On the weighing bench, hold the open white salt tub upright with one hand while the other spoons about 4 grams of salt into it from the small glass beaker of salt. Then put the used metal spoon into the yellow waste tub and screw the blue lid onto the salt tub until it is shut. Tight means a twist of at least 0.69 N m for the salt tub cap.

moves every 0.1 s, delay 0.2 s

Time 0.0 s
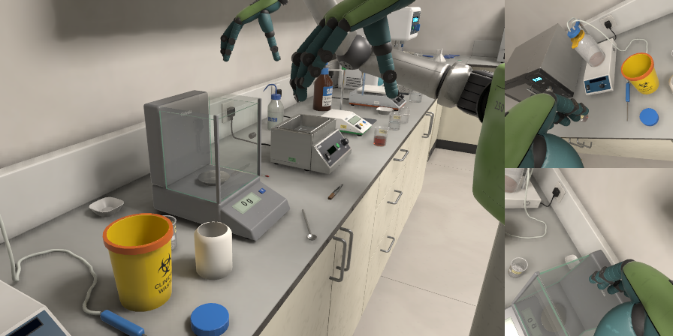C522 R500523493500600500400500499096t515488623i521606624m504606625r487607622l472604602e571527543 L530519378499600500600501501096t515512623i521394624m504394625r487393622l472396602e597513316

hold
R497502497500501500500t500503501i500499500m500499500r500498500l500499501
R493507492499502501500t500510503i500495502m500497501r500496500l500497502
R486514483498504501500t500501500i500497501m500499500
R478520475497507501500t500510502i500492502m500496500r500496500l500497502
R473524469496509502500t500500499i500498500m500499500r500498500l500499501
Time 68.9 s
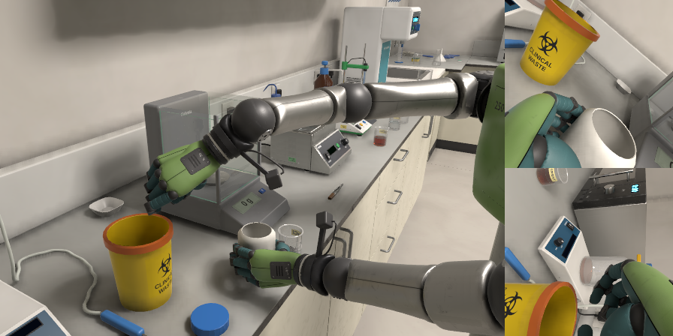C522 R461577409444574537442496419015t517526606i517568608m506543574r490541566l478539559e556547477 L502614434476528593597500525072t514496624i521409626m504409625r488410622l473413609e573563332

R513512490488509488500t499493500i499507500e502499494 Lt502470497m501510499
R513513490488508488500t500498500i500502500
R513515490489508488500t499493502i499507502
R513516490489509488500t500497501i500503500
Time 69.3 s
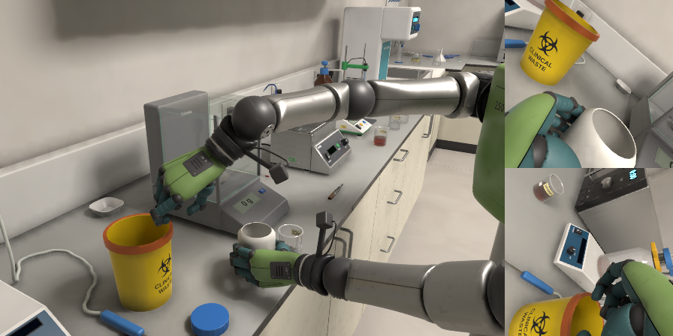C522 R468582404465590527430494429025t516519607i516574608m506543574r490541566l478539559e556545474 L502614434476528593597500525072t515496624i521409626m504409625r488410622l473414609e573563332

R513515490489509489500t499493506i499507506e500505499
R513515491489508489500t499496505i499503503e500503502
R513515491489508489500t499494507i499506508e500505502
R512514492490507490500t500493510i500506512e500507502
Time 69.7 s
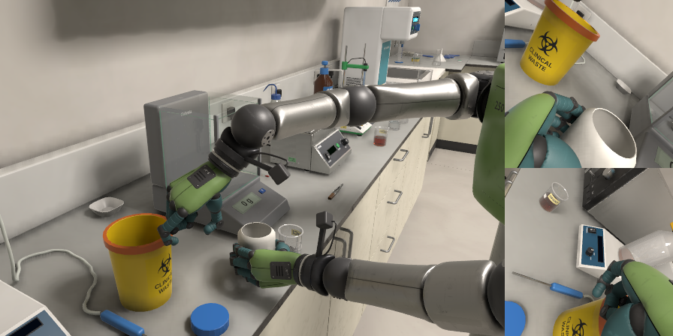C522 R475589399485598514420496440034t516513611i516581612m506543574r490541566l478539559e557548472 L502614434476528593597500525072t515496624i521409626m504409625r488410622l473413609e573563332

R509511494492505492500t501488511i500513511e500506502
R505506496495504495500t499487507i500510506e500502501
R503503498t502490503i500509502
R501501499t500495500
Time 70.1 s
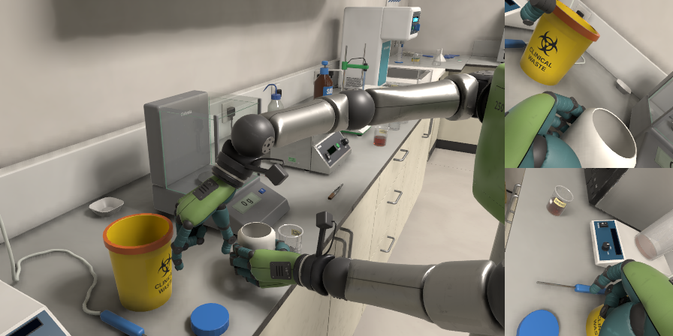C522 R480594396498600503415500447048t515504622i515591624m506543574r490541566l478539559e557550473 L502614434476528593597500525072t515496624i521409626m504409625r488410622l473413609e573563332

R500500500500500500500t500498500
hold
hold
Ri501501500m500500505
Rt500498500i504503500m499505523
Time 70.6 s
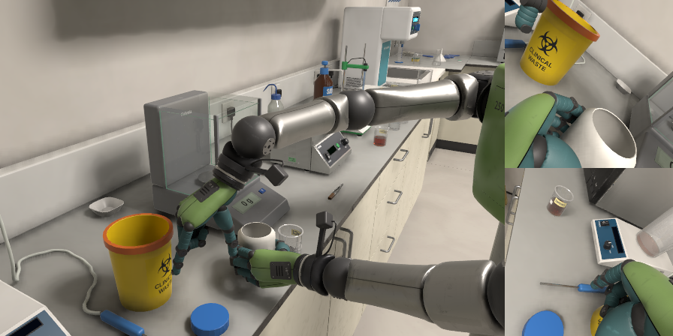C522 R481595395500600501414500449062t515494624i515600626m506543574r490541566l478539559e557550473 L502614434476528593597500525072t515496624i521409626m504409625r488410622l473413609e573563332

Rt500495499i507505499m499527543
Rt500495499i507505499m500552544
Rt500496499m501551526
Rm501537506
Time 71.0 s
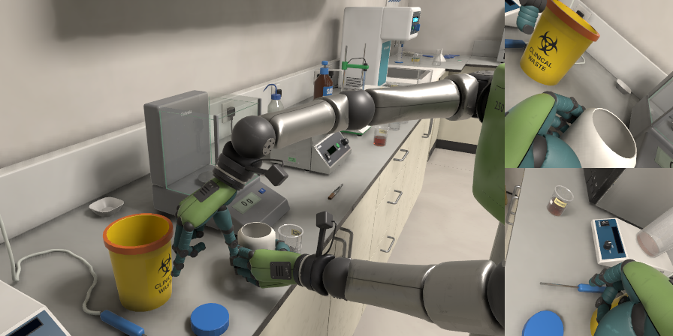C522 R481595395500600501414500449075t515491624i520603625m505557610r490541566l478539559e557550473 L502614434476528593597500525072t515496624i521409626m504409625r488410622l473413609e573563332

Rm501517500
Rm500508499
R500501500t500503501i500497501m500499500 Lt502465495i499522499m500511499
R500507500t500505501i500498501 Lt503456492i499526498m500514499r500507500
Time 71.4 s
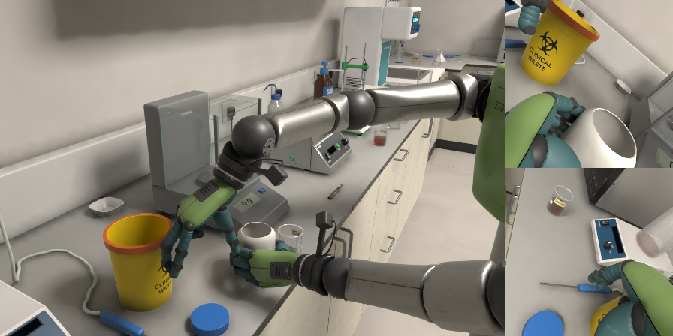C522 R481595395500600501414500449096t515488623i523606624m506605626r490541566l478539559e557550473 L502614434476528593597500525072t515496624i521409626m504409625r488410622l473414609e573563332

R500515500t500513503i500494502m500493501r500500498l500500498 Lt503455491i500527498
R500526500t500502501i501496501m500497500r500499500l500499500
R500535500t500509502i500496501m500496500l501500500
R501538500t500518502i500493502m500492500r500500498l501500498
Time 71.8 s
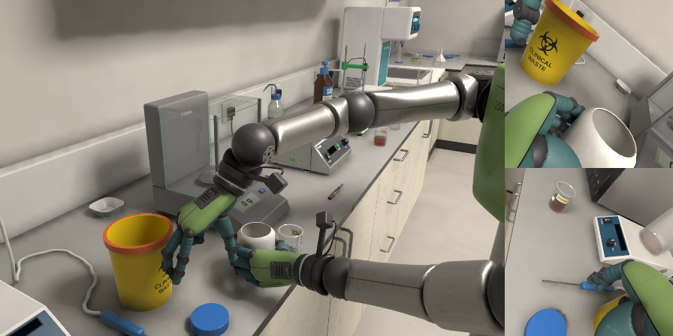C522 R480600395500600501414500449090t515496625i523601626m506601626r490541565l478539558e557552473 L502614434476528593597500525071t516495624i521409626m504409626r487410622l473413609e573563332

R501536499t500497500i500504499m500501500r500500501l500500501
R500530500i500505498
R500525500
R500521501
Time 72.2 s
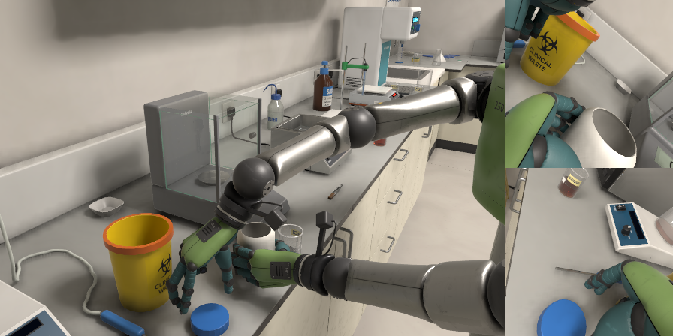C522 R481615395500600501414501449082t515501626i523597627m506598626r490540565l479539559e558560471 L502614434476528593597500525071t516495624i521409626m504409626r487410622l473413609e573563332

R500517500
R500513500
R500509499 Lt501455490m501515498
R500504500
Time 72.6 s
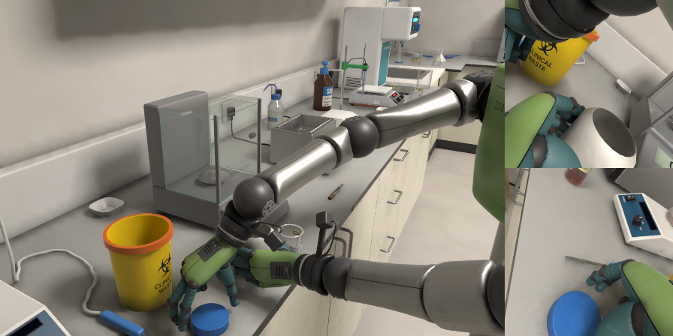C522 R481624395500600501414500449092t515494624i523600625m506601626r490540566l478539560e560565469 L502614434476528593597500525071t516495624i521409626m504409626r487410622l473414609e573563332

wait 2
Rt500503500i500497500m500498500
Rt500505500i500495500m500496500
hold
Rt500504500i500496500m500496500
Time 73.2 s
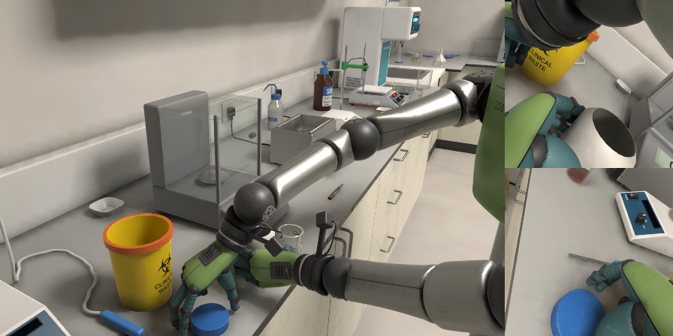C522 R481626395500600501414500449090t515494625i523599626m506600626r490540566l478539560e560567469 L502614434476528593597500525071t516495624i521409626m504409626r487410622l473413609e573563332

Rt500504500i500496500m500496500
Rt500504500i500495500m500496500
Rt500504500i501496500m500496500
Rt500504500i501496500m500495500
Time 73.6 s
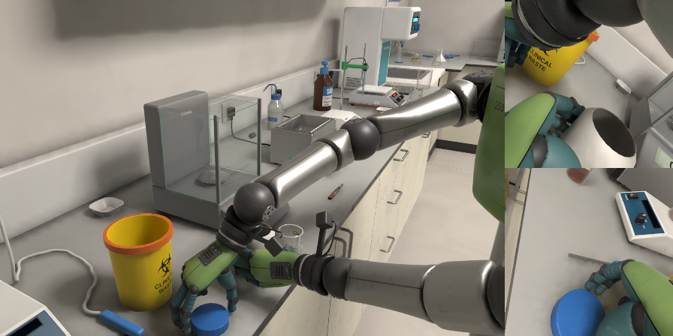C522 R481626395500600501414500449077t515501625i523592625m506594626r490540566l478539560e560567469 L502614434476528593597500525071t516495624i521409626m504409626r487410622l473414609e573563332

Rt500504500i500495500m500495500
Rt500504500i500495500m500495500
Rt500504500i500495500m500495500
Rt500499500i500501500m500495500
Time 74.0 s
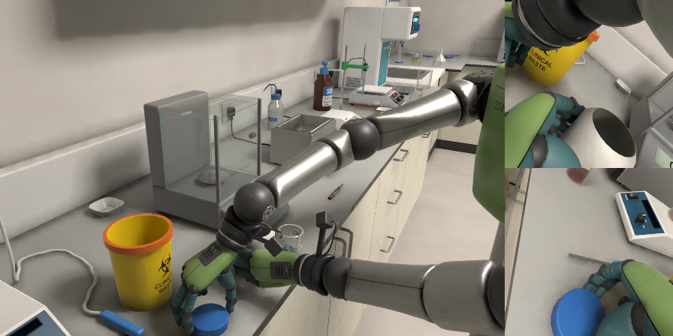C522 R481626395500600501414500449068t515505625i524587625m506588626r490540566l478539560e560567469 L502614434476528593597500525071t516495624i521409626m504409626r487410622l473413609e573563332

Rm500495500
Rt500508500i499496500m500497499r500500499
Rt501528497i499487499m500490497r500500497l501501498
Rt503543492i499479498m500482496
Rt503546489i498477497m500479495r500500497l501500497
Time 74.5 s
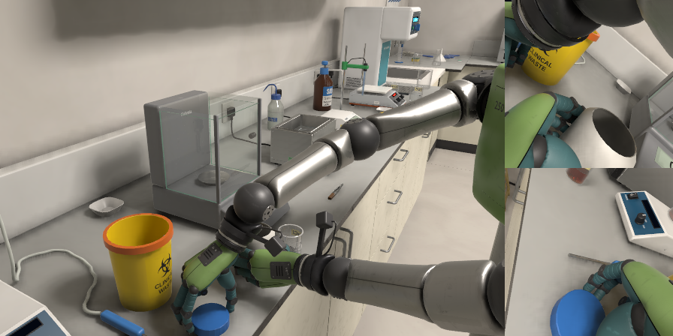C522 R481626395500600501414500449067t515504624i524587625m506584626r490540566l478539560e560567469 L502614434476528593597500525071t516495624i521409626m504409626r487410622l473413609e573563332

Rt503546488i498475496m500477494r500500497l501500497
Rr500500497
Rr500500497l500500498
Rt504545488r500500497l500500498 Lt500455490r501507500
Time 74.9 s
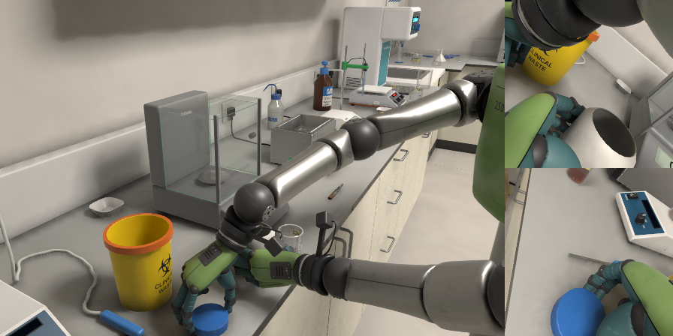C522 R481626395500600501414500449061t515508625i524585625m506584625r490540562l479539557e560567469 L502614434476528593597500525071t516495624i521409626m504409626r487410622l473413609e573563332

hold
Rr500501498l500501498
hold
R500496500e498495502
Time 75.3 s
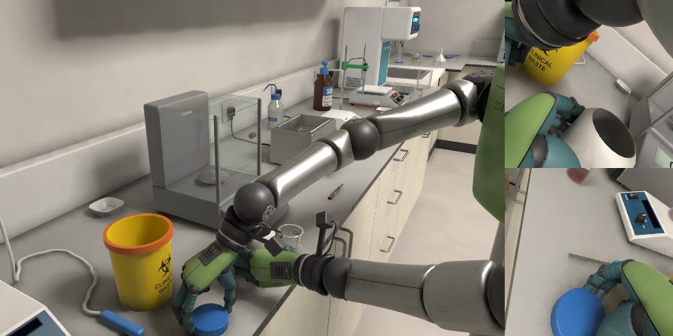C522 R481626395500600501414500449061t515509625i525585625m506584625r491540559l479540554e560567469 L502614434476528593597500525071t515495624i521409626m504409626r488410622l473413609e573563332

R500490500r499501499l500501498e497492504
R499480501500499500500e496489507
R500471501500498500500
R502463503500495500500m500479495r500501499
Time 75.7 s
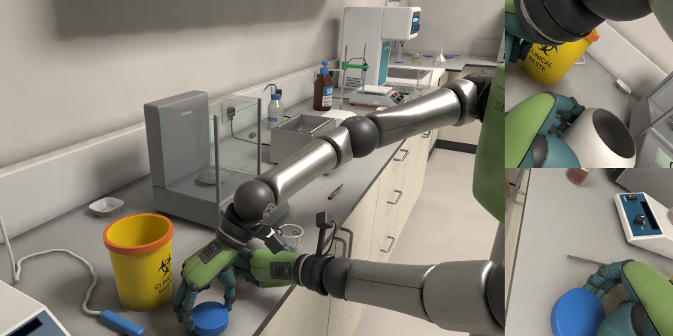C522 R481624395500600501414500449061t515509625i525585625m506584625r490541558l479541552e559565469 L502614434476528593597500525071t514495624i521409626m504409626r488410622l473413609e573563332

R503458505500491499500 Lt503455491i499528498
R503456508500487499500e493479519
R505457510499485500500i496475496r500502499e493475521
R507465514499484500500e494481525
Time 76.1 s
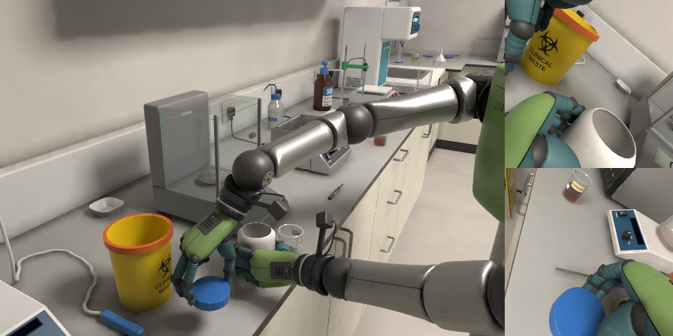C522 R481608397500600501418500442060t515509625i525585625m506583625r490542556l478541551e557558475 L502614434476528593597500525071t514495624i521409626m504409626r488410622l473413609e573563332

R510475518500483499500
R512487522500483499500
R513496525500484499500
R514500528500483499500
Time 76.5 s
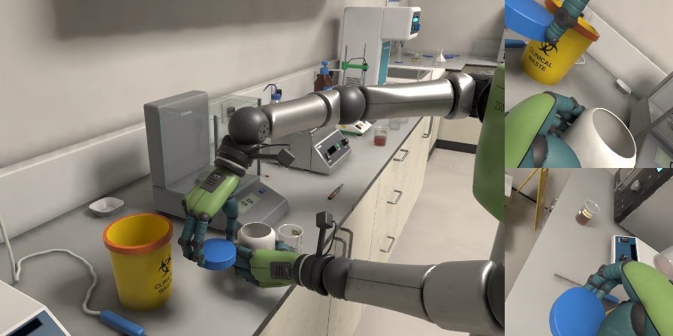C522 R485593403500600500435500424060t515509625i524585625m505583625r490543556l478541551e554550486 L502614434476528593597500525071t515495624i521409626m504409626r488410622l473413609e573563332

R514500527500483500500
R514500527500483500500
R514500527500483499500
R514500527500483499500
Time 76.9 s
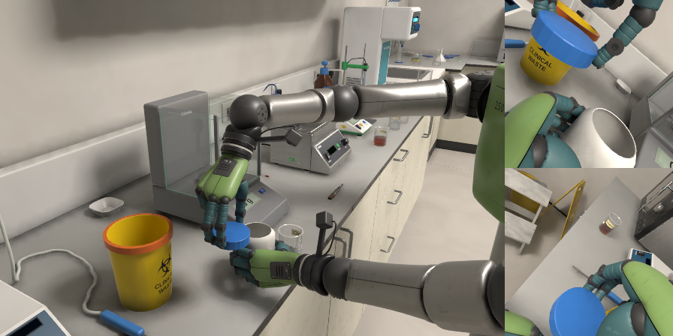C522 R491591414499600500456500410060t515509625i524585625m505583625r490543556l478541551e554553500 L502614434476528593597500525071t515495624i521409626m504409626r488410622l473413609e573563332

R515500527500483499500
R514501526500483499500
R512501525500484499500
R510505520500488499500
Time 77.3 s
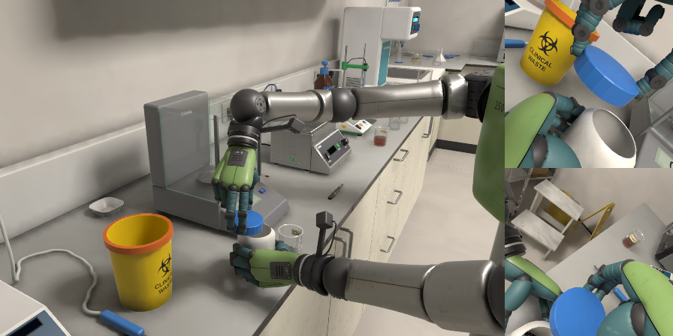C522 R497592426500600500481500402060t515509625i524585625m505583625r490543556l478541551e556557510 L502614434476528593597500525071t515495624i521409626m504409626r488410622l473413609e573563332

R507507513500492500500
R504508506
R501507502
R500505500500499499500 Lt504455490m500515498r500507500
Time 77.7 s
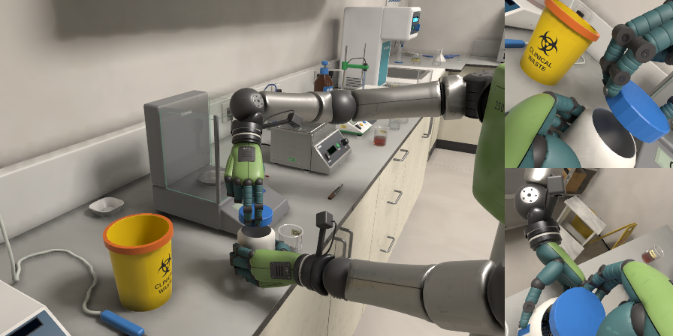C522 R501593435500600500500500400060t515509625i524585625m505583625r490543556l478541551e558560516 L502614434476528593597500525071t515495624i521409626m504409626r488410622l473413609e573563332

hold
hold
hold
R500501500
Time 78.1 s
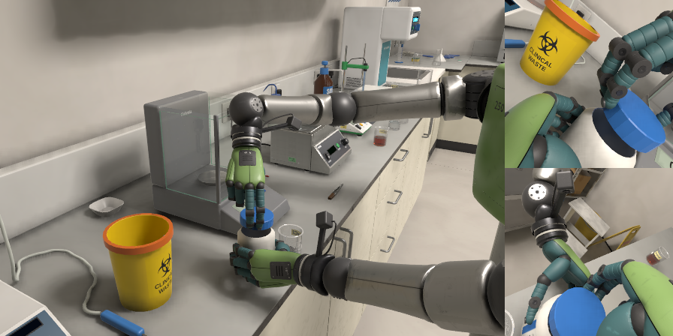C522 R502595435501600500502500400060t515509625i524585625m505583625r490543556l478541551e558561516 L502614434476528593597500525071t516495624i521409626m504409626r488410622l473413609e573563332

R499503500
R499505499
R500506499
R500505500 Lt501456490
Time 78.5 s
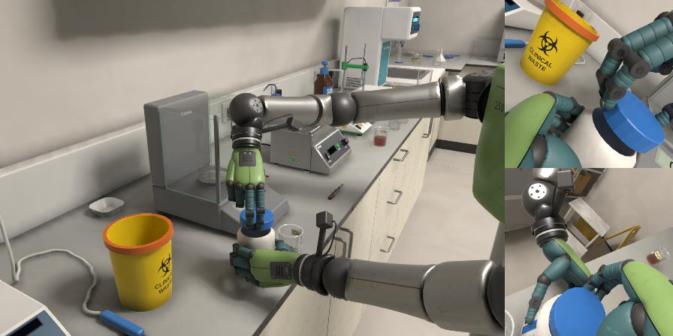C522 R502596435501600500502500400060t515509625i524585625m505583625r490543556l478541551e558561516 L502614434476528593597500525071t517494624i521409626m504409626r488410622l473413609e573563332

R500505501
R500505500
R500506500
R500506500
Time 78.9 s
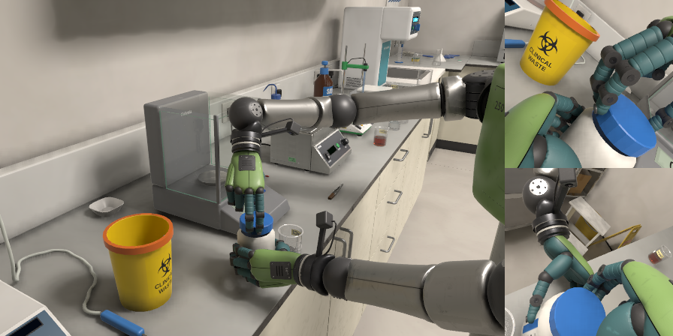C522 R501598435501600500502500400060t515509625i524585625m505583625r490543556l478541551e558563516 L502614434476528593597500525071t516495624i521409626m504409626r488410622l473413609e573563332

R500506500
R500500500
hold
L500500500
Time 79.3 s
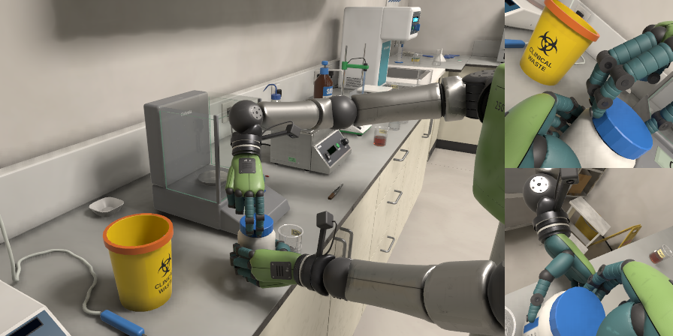C522 R501599435500600500502500400060t515509625i524585625m505582625r490543556l478541551e558563516 L502614434476528593597501525071t515495624i521409626m504409626r488410622l473414609e573563332

hold
hold
hold
R500501501501509501500
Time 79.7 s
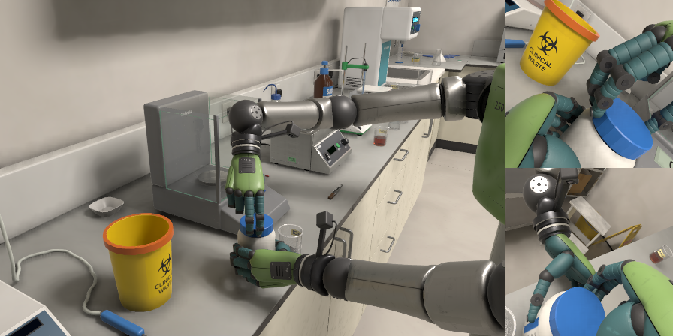C522 R501599435501600500502500400060t515509625i524585625m505583625r490543556l478541551e558563516 L502614434476528593597501525071t515495624i521409626m504409626r488410622l473414609e573563332

R500502501501525501500
R500502502501536501500
R500502502500538501500
R500503501500539501500
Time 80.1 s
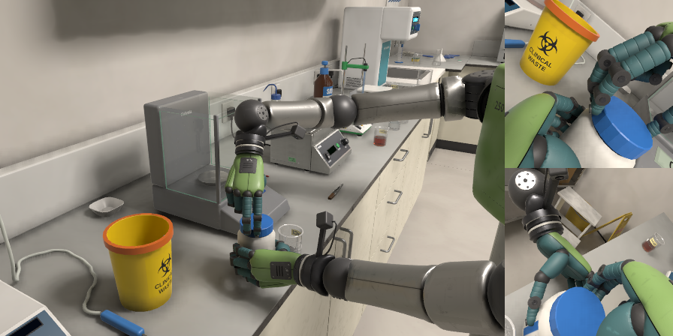C522 R501599435500600501484501401060t515509625i524585625m505583625r490543556l478541551e559563520 L502614434476528593597500525071t515495624i521409626m504409626r488410622l473413609e573563332

R501503501500539500500
R501503501500539500500
R501503501501539501500
R501502501501539501500
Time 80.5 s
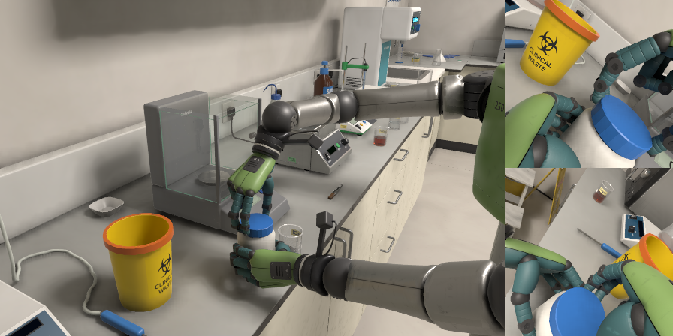C522 R502599436500600500438500421060t515509625i524585625m505582625r490543556l478541551e561562526 L502614434476528593597500525071t515494624i521409626m504409626r488410622l473413609e573563331

R500502500501539500500
R500502500501539500500
R501503500501539500500
R501503500501539501500
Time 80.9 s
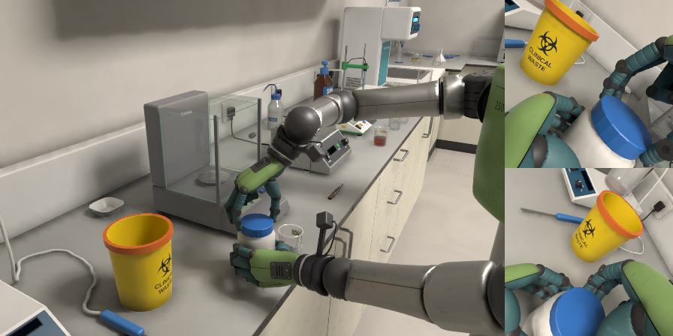C522 R502600436500600500403500475060t514509625i524585625m505582625r490543556l478541551e559561522 L502614434476528593597501525071t515494624i521409626m504409626r488410622l473413609e573563331

R501502500501539501500
R500502500501539500500
R500502500501539500500
R501502499501540500500t506546488i497475496
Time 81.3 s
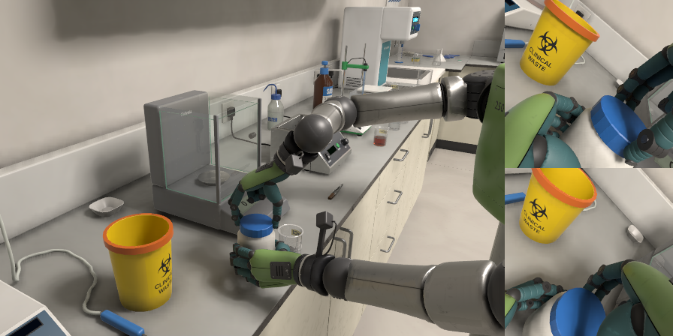C522 R503600436499600500405499532060t514509624i524584625m505582625r490543556l478541551e556563509 L502614434476528593597500525071t515494624i521409626m504409626r488410622l473413609e573563332

R501503499501539500500
R501503499501539500500
R500502499501539500500
R499502500501539500500
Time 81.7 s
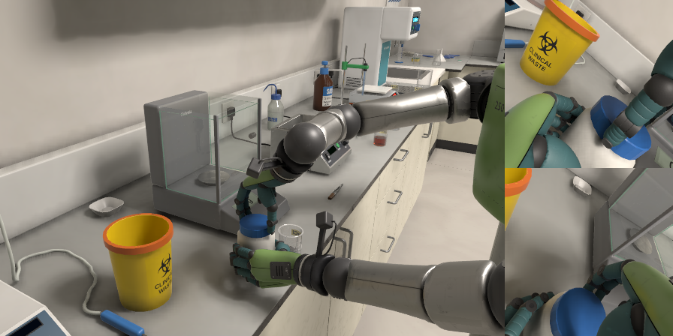C522 R503600436499600500439500579060t514509624i524584625m505582625r490543556l478541551e555563493 L502614434476528593597500525070t515494624i521409626m504409625r488410622l473413609e573563332

R500502500500539500500t508545488
R500501500500539500500
R499502500500539499500 Lt504456491
R499501499500531500500
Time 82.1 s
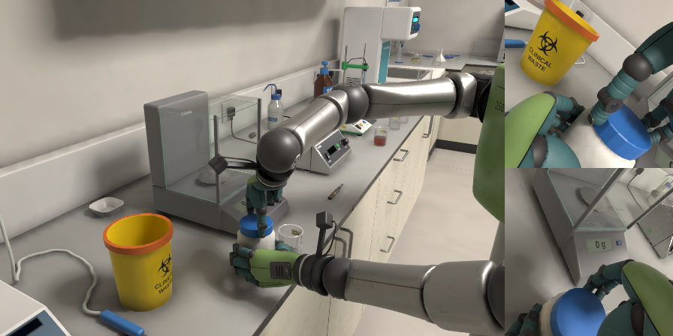C522 R504600435499600500492500600060t514509624i524584625m505582625r490543556l478541551e555547479 L502614434476528593597500525071t515494624i521409626m504409625r488409622l473413609e573563332

R499500499500515500500
hold
hold
R500500500
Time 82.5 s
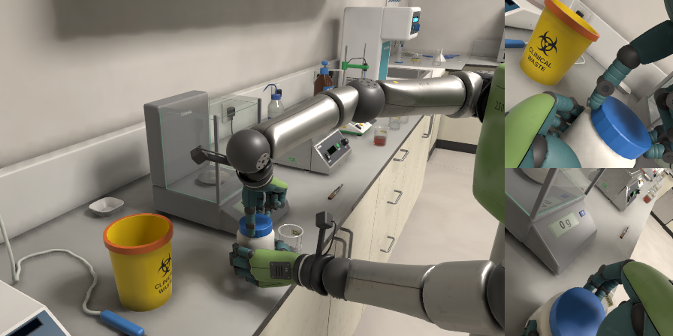C522 R503600435499600500533500594060t516509625i524585625m505582625r490543556l478541551e559544465 L502614434476528593597500525071t516494624i521408626m504409625r488410622l473413609e573563332

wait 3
Rt504539491i497478497m501482496
Rt501517499i498491500m501492499
Rt500499500i500501500m500501500
Rt500499500i500501500
Rt500499500i500502500m500502500 Lt501456491
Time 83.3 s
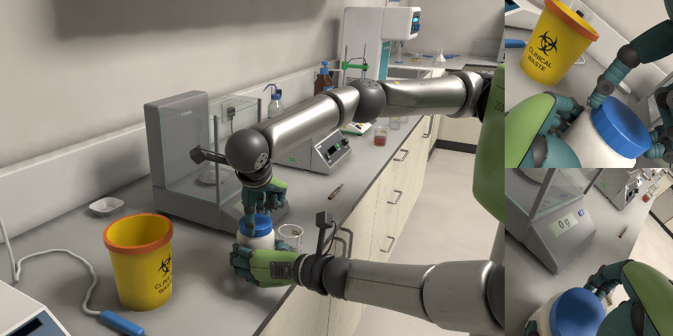C522 R503600435500600500533500594061t516508625i524585625m505583626r490543556l478541551e559543464 L502614434476528593597500525071t516494624i521408626m504409625r488410622l473413609e573563332

Rt501499500i500502500m500502500
Rt501496500i500504500m500504500
Rt500492500i500509500m501510500r500499502l501498503
Rt500491500i500510500m501511500r500498506l500498505
Rt499495500i500505500m501506500r500498504l500499504
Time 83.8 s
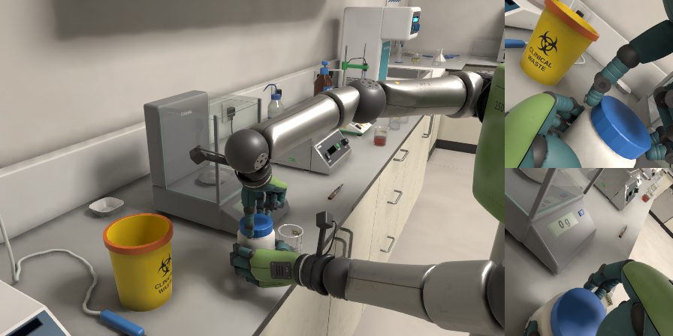C522 R503600435500600500534500594070t516504625i524590625m505587626r490543556l478541551e559544464 L502614434476528593597500525071t516494624i521409626m504409625r488410622l473414609e573563332

Rt500499500i499500500r500498506l500499505
R499500501t500501500i500498500r500499505
R497500501500499500500l501500503e502498495
R497501501501487500500t500501500i500499500r500500502e497493510
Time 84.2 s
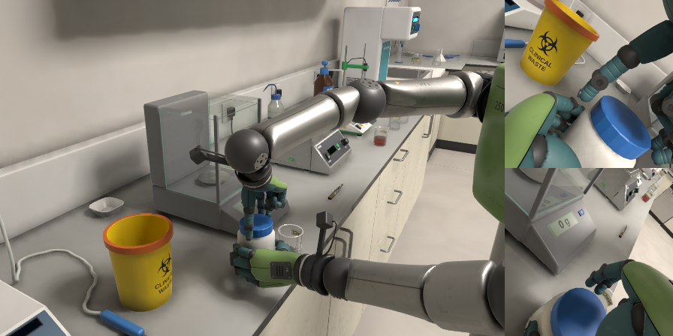C522 R503600435500600500534500594085t515497625i524597625m506596626r490541561l478539556e559544464 L502614434476528593597500525071t516494624i521409626m504409625r488410622l473413609e573563332

R499501501500471500500l500500501e490492531
R500501501500462499500l500500501e488497543
R499499500500455499500e490500545
R499499499499450500500e492498548
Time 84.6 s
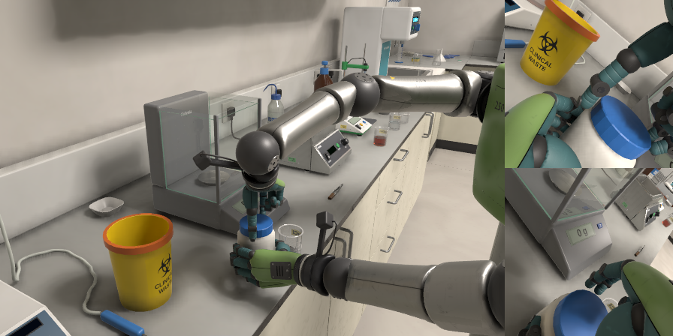C522 R503601435500600501513499599082t515498625i524595625m506596626r490540566l479539559e558541470 L502614434476528593597500525071t516494624i521409626m504409625r488410622l473414609e573563331

R500500500499448500500e496492549
R501500500500448499500e499492548
R501500499500448499500 Lt500456491i500528498
R501501499499448499500
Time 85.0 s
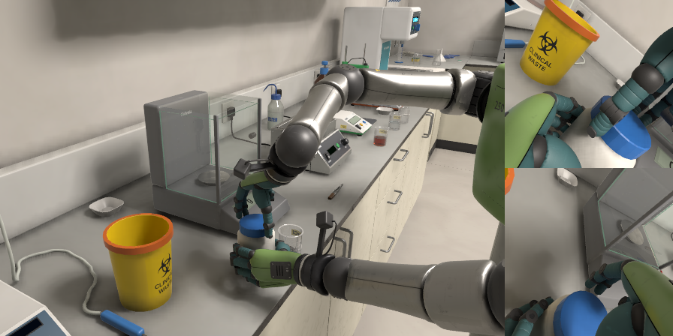C522 R502600435500600500435499576082t515498625i524595625m506596626r490540566l479539560e554540490 L502614434476528593597500525071t516494624i521409626m504409625r488410622l473413609e573563331

R501501500499448499500
R501501500499448500500e509500546
R501501500499448500500e510501540
R500501500500449499500e510505533
